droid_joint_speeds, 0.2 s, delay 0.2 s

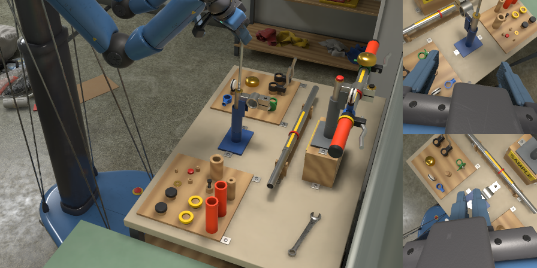R joints -13 32 105 27 -110 -32, 597 -2 371, 27 50 -82, 87 -49 -1, 12. L joints 7 -6 136 35 -94 -36, 464 131 304, 53 -52 -67, -69 -72 1, 94. Torso joints 834. Base. Camera 1016 -1218 1088, -32 70 -64, 91 40 -1

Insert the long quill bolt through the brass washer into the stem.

[0.00, 0.00, -0.01, 0.00, 0.01, -0.01, 1.00, 0.00, 0.00, 0.00, 0.00, 0.00, 0.00, 0.00, 0.000, 0.000, 0.000, 0.00]
